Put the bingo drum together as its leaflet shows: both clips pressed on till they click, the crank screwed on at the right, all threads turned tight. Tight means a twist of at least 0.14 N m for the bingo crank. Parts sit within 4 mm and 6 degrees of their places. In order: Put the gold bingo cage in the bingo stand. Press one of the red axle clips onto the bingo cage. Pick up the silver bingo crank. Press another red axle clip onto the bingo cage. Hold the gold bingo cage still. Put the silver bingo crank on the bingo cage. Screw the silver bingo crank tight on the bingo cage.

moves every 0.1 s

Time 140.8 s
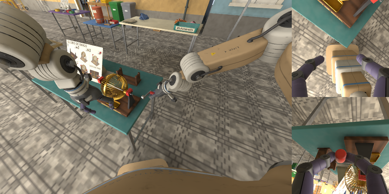C549 R511610346464580549434515427016t500484646i500516646e581522308 L452591306510598514597487519064t500541646i500460647e399506274

R491496502503495498500 L497497514500494497500
R484494503506492497500 L495495524500491494500
R480493504507490495500 L493492533500488492500
R478493505508489495500 L490488542499484491500
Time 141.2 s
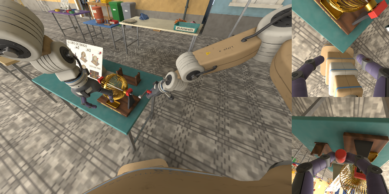C549 R505608348463578550442523422016t500484646i500516646e576521309 L450589316515598515593481531064t500541646i500460647e397508274

R480495506508490495500 L488485549498481489500
R486498505507493497500 L488484553498479488500
R491500503505495498500 L488484556498478487500
R496500501502497499500 L489486554497478488500
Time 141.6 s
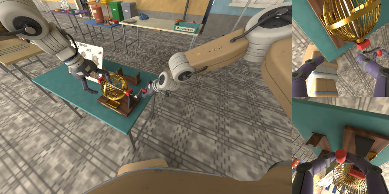C549 R498608350461575553453533418016t500484646i500516646e571521309 L446584338527595517576468557064t500541646i500459647e400512277

L490491549496479488500
L494503538497481488500
L498514524497484490500
L500517512498489493500
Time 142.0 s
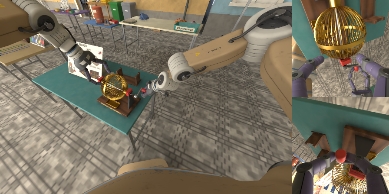C549 R498608351461575553454534418016t500484646i500516646e571522309 L443584354538591519552462576064t500541646i500460647e409518283

L501514505499493496500
L501508500500496498500
hold
hold
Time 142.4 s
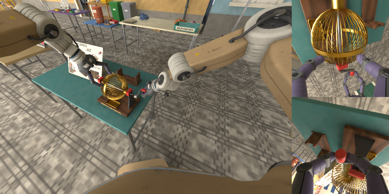C549 R498608351461575553454534418016t500484646i500516646e571522309 L443588356540589521545461580064t500541646i500460647e409522284

hold
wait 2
L501499496
hold
hold
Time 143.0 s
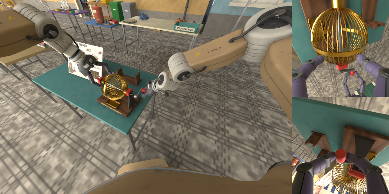C549 R498608351461575553454534418016t500484646i500516646e571522309 L443588356540589521545461580064t500541646i500460647e408522284

hold
R498499500500501500500 L502501498
R495499502 L502504499
R494499502500501501500 L501506499
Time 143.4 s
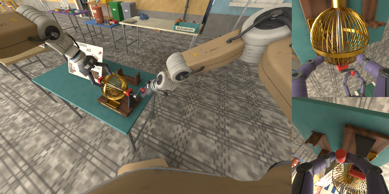C549 R497608351461575553453534418016t500484646i500516646e569522309 L444590356540589521545461580064t500541646i500460647e408522285

R495499502501501501500 L501506499
R497499500 L501506499
L502506498
R500498499 L501503498
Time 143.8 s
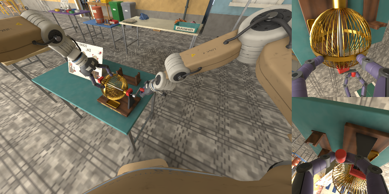C549 R496608352461575554452534419016t500484646i500516646e568523309 L444592356540589521545461580065t500541646i500459647e408524285

hold
hold
L501501498
hold
R499498500 Li500502500
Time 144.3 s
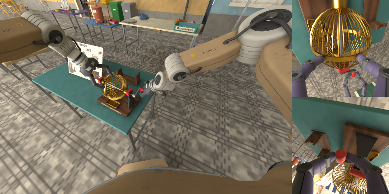C549 R495608352461575554452534419016t500484646i500516646e568523310 L444592357540589521545461580066t500541646i500459647e409524285

R498497501 Lt500500499
R498497501 Li500502499
R498497500
R499499500
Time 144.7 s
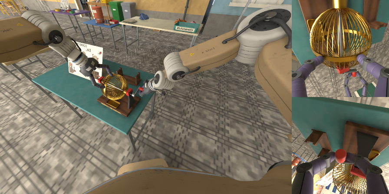C549 R494608353461575554452534419016t500484646i500516646e567523310 L444593357540589521545461580066t500542645i500459646e409524285

R500500500 Lt500500501i500502500
R501501500 Lt500499501
Li500503501
R500500500500501500500
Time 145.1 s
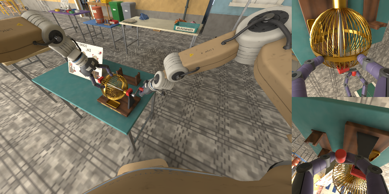C549 R494608353461575554452534419016t500484646i500516646e567523310 L444592357540589521545461580066t500542646i500459646e409524285

R499499500
R498498500
R498497500
hold
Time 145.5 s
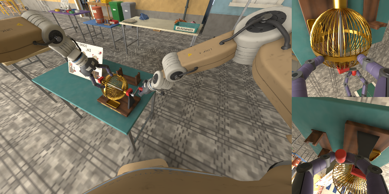C549 R493608354462575554451534419016t500484646i500516646e566523310 L444592357540589521545461580066t500542646i500459647e409524285

R500498499 Lt500498500
hold
Li500503500
hold
R499498499 Lt500498500
R499498500500500501500 L501501498
R499500501497500502500e501501500
R499502502493500504500t500517493i500477490
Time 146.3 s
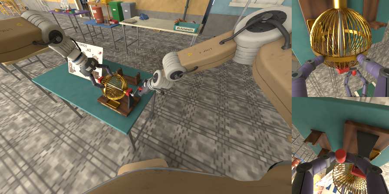C549 R493608354461576552451531418016t500484646i500516646e566523310 L444592357540589521545461580066t500541646i500459647e408524286

R500504502489500506500t500520491i500473487
R500505502488500508500t500522489i500470485
R501505501488500508500t500525487i500466481 Lt500497500
R501504500489500507500t500527485i500463478 Li500504500
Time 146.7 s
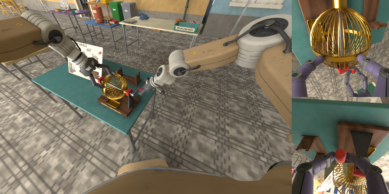C549 R493611355453579540449512415015t500484646i500516646e571526310 L443592357540589521545461580066t500541646i500459647e408524285

R503503498491500505500t500528484i500461476
R505501497495500503500
R504500497497500502500
hold
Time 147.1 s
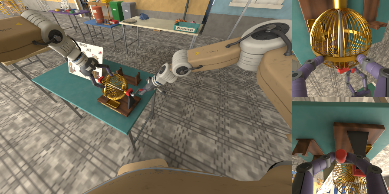C549 R494612354449579534449504414015t500485645i500516646e575529310 L444592356540589521545461580066t500541646i500459647e409524285

hold
R502499498500500499500t500521490i500469484
R501499499t500508497i500489496
Rt500499500i500501500
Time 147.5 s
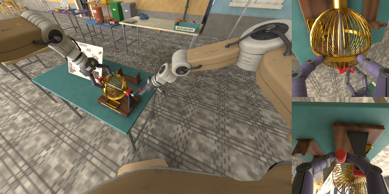C549 R494612355450580534449505414016t500484646i500517646e574529311 L444592357540589521545461580066t500541646i500459647e409524285

R501499499t500497500i500503500 Li500505499
Rt500495500i500504500
R501499499501500500500t500485500i500514500
R501500498508498500500 Li500505500
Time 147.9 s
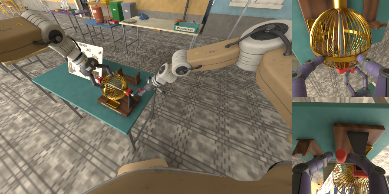C549 R494612355450579535449506414035t500474646i500525646e574529311 L444592357540589521545461580066t500541646i500459646e409524285

R501501496515497500500t500491500i500509500
R501497494519496500500
R500492493521496501500
R497491490521496501500e508510500
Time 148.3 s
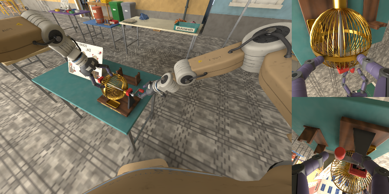C549 R494610353447567552454529416046t500468646i500531646e577530311 L444592357540589521545461580066t500541646i500459646e409524285

R495494487520496500500e505516501 Lt500496500
R493498486520496500500e505527502 Le503502502
R492504486520496501500e507536501
R496511491517496502500e506541499
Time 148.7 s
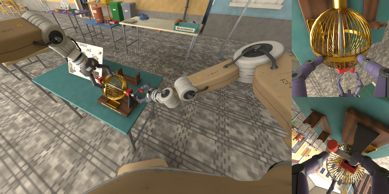C549 R491610348444551565459550424046t500468646i500531646e579540311 L444592357540589521545461580065t500541646i500459646e408524285

R501517497513497502500e508541496
R502523500507500500500e501537496 Li500506501
R500528499501503497500e492527497
R494533490498503496500
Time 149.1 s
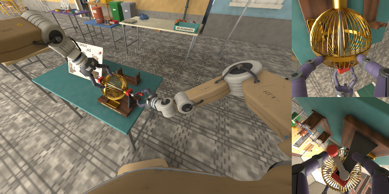C549 R491621348445548569459557428046t500468646i500531646e580553310 L444592357540589521545461580065t500541646i500459647e408524285

R489535481498503496500 Li500506500
R484529469499501499500e476529495
R480517463501499502500e481532491
R479503459503496505500e485532489
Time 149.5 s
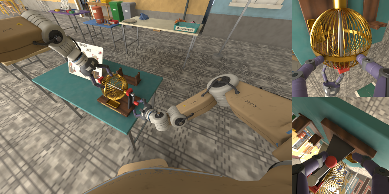C549 R484631336446549569459556428046t500468646i500531646e571565308 L444592357540589521545461580065t500541646i500459647e409524285

R480489462505494508500e489527489 Li500506499
R483475467506492510500e497522490
R488465475506492511500e508520490
R495456488506492511500t500502500e522513492
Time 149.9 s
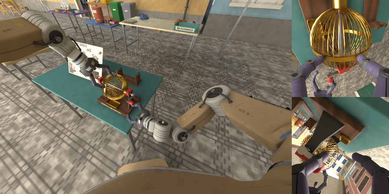C549 R477621324434537565460556427046t500468646i500531646e570574304 L444592357540589521545461580065t500541646i500459647e409524286

R501453501506493510500e529500498
R508455515505495508500e530481506
R514462525503497505500t500499500
R519473534501500501500
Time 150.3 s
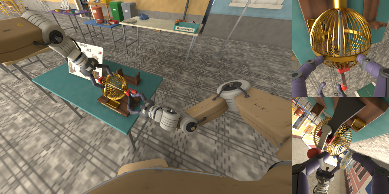C549 R481604331427527563459556428045t500470646i500531646e581569305 L444592357540589521545461580065t500541646i500460646e409524286

R522487537499503497500
R522502539497505493500 Li500506500
R520516535495506491500
R515528527494508489500e495490504
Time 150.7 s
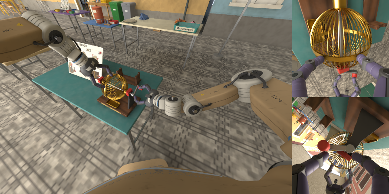C549 R489608346435537566459557428045t500469646i500531646e588558307 L444592357540589521545461580065t500541646i500460647e408524286

R510538517493509489500e485501504
R502542503494508490500e478512502
R495542490496506492500e475520499
R488536478498503495500e473523497
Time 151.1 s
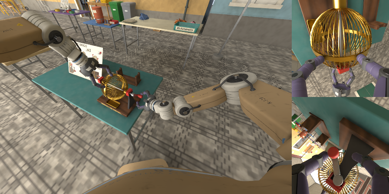C549 R489625347447549569459557428046t500468646i500531646e581562307 L444593357540589521545461580065t500541646i500460647e408524285

R483530468e472522496
R480516462501498502500e473518496
R478502459503496505500e479520493 Lt500496499i500505500
R480487460504494508500e488523490
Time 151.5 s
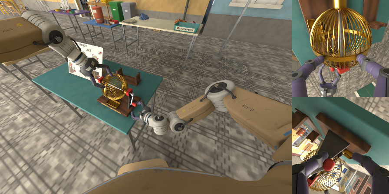C549 R481630332443546568460556428047t500468646i500531646e571570306 L444592357540589521545461580065t500541646i500460647e409524285

R483475466506493510500e498524488
R489463477507492511500e510518490
R495456488507492511500e521512492 Lt500496500
R503453503506494510500t500501500e527494501
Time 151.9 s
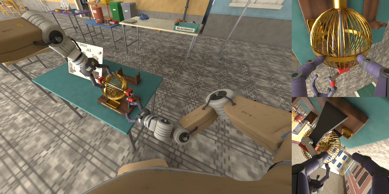C549 R477616324431533564460556428046t500469646i500531646e574577302 L444593357540589521545461580065t500541646i500460647e409524286

R509456515504495507500e528477508
R515463527e530465512
R520474534501500500500e528462510
R522489538498503497500t500499500
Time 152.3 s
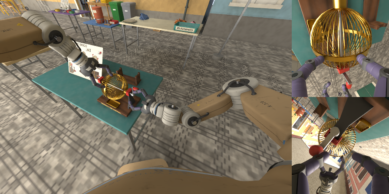C549 R483603335428528563459557428045t500470646i500531646e585566305 L444593357540589521545461580065t500541646i500460647e409525286

R522502538496505493500 Lt500496501
R520518534495507491500t500498500
R515529527494508489500
R508539514494508489500
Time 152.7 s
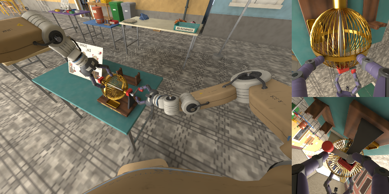C549 R490612349439542567459557428046t500468646i500531646e588559307 L444592357540589521545461580064t500541647i500460647e408524286

R501542502495508490500e478513502
R494542488496506493500t500501500e474519500
R488536478497503495500
R483526468499501499500 L501502498t500497499
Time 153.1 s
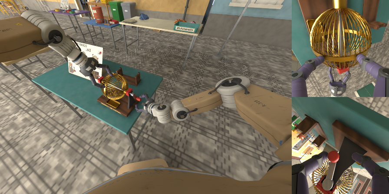C549 R487629344448550569459556428046t500468646i500531646e579566307 L444592357540589521545461580064t500541647i500460647e408524285

R480514462502498502500 Li500505499
R478500459504495506500e476513496
R479487460505494508500e484517492
R484473467505493510500e498519490
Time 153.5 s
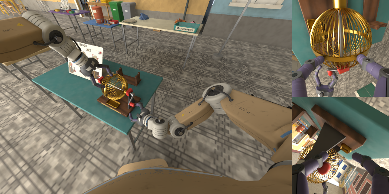C549 R478628328439543567460556428046t500468646i500531646e570573305 L444593357540589521545461580065t500541646i500460646e409525286

R490463478506492511500e512518490 Lt500496500i500504500
R497456491507492511500e521506496
R503453503506494509500
R510455517504496507500
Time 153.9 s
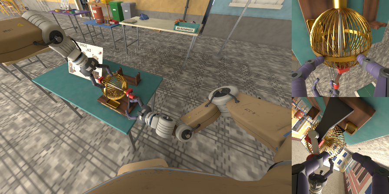C549 R477610325429530563459556428045t500469646i500531646e576575303 L444592357540589521545461580065t500541646i500460646e409525286

R515464526
R517476530501500501500t500499501 Li500504501
R516488528500501498500
R514497523499502497500
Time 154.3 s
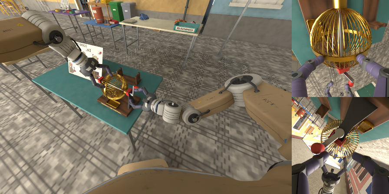C549 R484602337429529564459557429045t500469646i500531646e586563306 L444592357540589521545461580065t500541646i500459647e409524286

R510500516498502497500
R506501508
hold
Rt500500499
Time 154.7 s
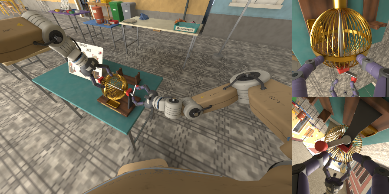C549 R486603341430531564459556428045t500469646i500531646e588560307 L444592357540589521545461580065t500541646i500459647e409524286

hold
R500500500
R502502503499501499500e498495502 L501502498
R504504506499502498500 L501503498
R505505508499502497500 Li500505499
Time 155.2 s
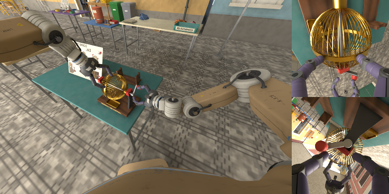C549 R487605343432533565459556428045t500469646i500531646e588558307 L444592357540589521545461580065t500541646i500459647e409524286

R505505508499502497500 L501504498
R505505508498502497500 Lt500497501
R505506507498503497500t500498501 Li500504500
R505506506498502497500
